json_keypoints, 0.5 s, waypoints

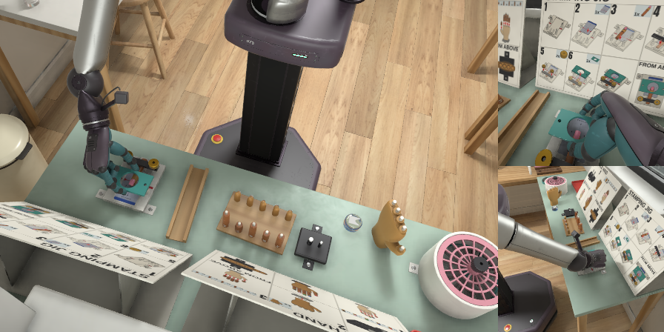R 482 -218 51, 1 56 -83, 100 -1 0, 34, tips 15 13 124, 15 78 125, 7 45 63, -10 43 56, -22 42 51. Base. Camera 909 142 942, -53 -10 -84, -29 95 7
{"arm": {"points": [481.5, -284.2, 150.4, 455.4, -217.4, 50.5, 509.1, -217.8, 50.7], "thumb": [15.1, 12.7, 124.3], "index": [15.1, 78.3, 125.5], "middle": [6.6, 44.5, 62.7], "ring": [-9.9, 43.2, 55.8], "little": [-21.8, 41.8, 51.1]}, "base": [0.0, 0.0, 0.000]}

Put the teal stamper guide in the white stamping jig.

{"arm": {"points": [481.4, -285.0, 141.3, 462.5, -218.2, 41.5, 501.9, -218.5, 41.6], "thumb": [15.9, 27.8, 123.2], "index": [16.8, 63.1, 123.2], "middle": [6.6, 44.6, 62.6], "ring": [-10.0, 43.4, 55.6], "little": [-21.5, 41.9, 51.2]}, "base": [0.1, 0.5, 0.000]}
